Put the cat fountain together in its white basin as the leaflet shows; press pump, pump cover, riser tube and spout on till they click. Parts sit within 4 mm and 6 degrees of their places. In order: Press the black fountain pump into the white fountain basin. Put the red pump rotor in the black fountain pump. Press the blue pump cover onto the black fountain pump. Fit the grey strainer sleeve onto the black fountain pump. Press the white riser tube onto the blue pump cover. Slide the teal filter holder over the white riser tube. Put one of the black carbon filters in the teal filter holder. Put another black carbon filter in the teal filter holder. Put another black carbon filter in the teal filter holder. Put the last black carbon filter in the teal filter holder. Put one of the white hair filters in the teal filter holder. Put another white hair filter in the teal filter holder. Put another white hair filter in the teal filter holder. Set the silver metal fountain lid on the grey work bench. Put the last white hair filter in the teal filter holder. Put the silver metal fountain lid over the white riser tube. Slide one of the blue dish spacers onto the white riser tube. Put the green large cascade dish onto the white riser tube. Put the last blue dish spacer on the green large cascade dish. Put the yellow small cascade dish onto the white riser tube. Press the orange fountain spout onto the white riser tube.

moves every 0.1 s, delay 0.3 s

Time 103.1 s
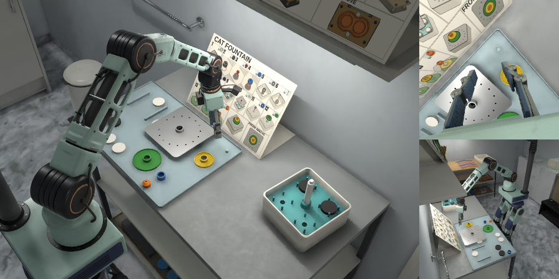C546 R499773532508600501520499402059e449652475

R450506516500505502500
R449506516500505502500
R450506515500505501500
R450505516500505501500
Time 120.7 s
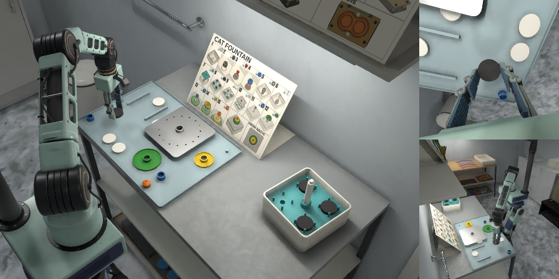C546 R416778556500600500468500405047e407655484

R538496464499492500500
R538496466499492500500
R538496465499491500500
R538496466499491500500
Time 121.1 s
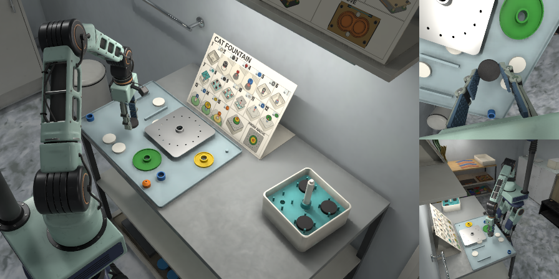C546 R433776540500600500480500402047e416645477

R539496466500491500500
R540496466500491500500
R541496467499491500500
R541496468499491499500
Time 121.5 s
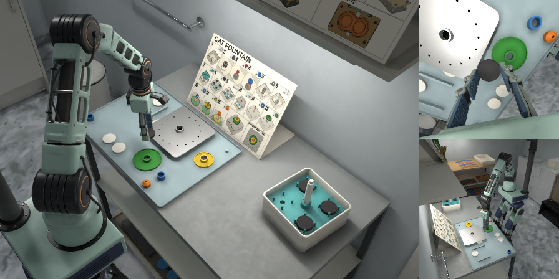C546 R449775525500600500493500400047e427638470

R542497469499491499500
R542496470500491500500
R542496470500491500500
R543496471499491500500
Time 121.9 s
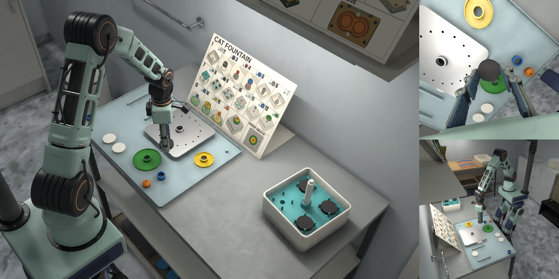C546 R467773510500600500507500400047e438634463

R543497472499491500500
R545497473500491500500
R545496474500491499500
R545496474500491499500
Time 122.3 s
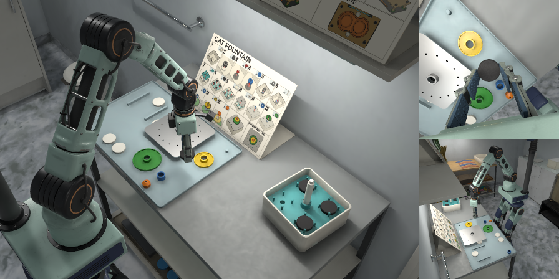C546 R486771497500600499521499402047e450633455

R545496475500492499500
R545496476500492500500
R546496476499492500500
R545497475500493499500
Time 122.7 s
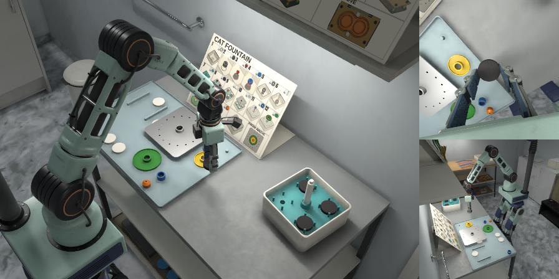C546 R505770485500600499534500406047e460634448

R545497475500493499500
R546496475500493499500
R546497476500493499500
R546498476500494499500
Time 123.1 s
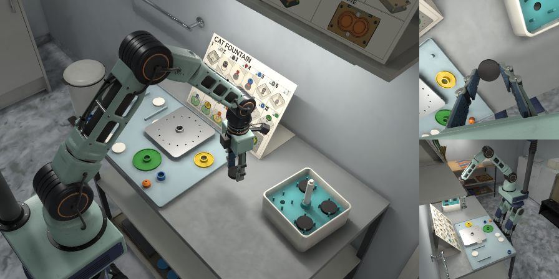C546 R525768474500600499545500411047e471638442

R544500476500495500500
R539503478500495500500
R532507482500496499500
R519511490
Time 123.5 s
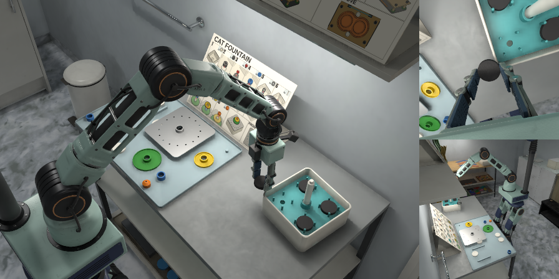C546 R545767464499600499554500416047e481646436

R507513497
R501508500
hold
hold
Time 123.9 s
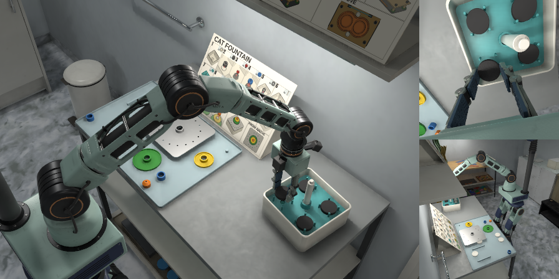C546 R556771457499600499558500418047e487652433

hold
R500501501
R500502501
R500503500
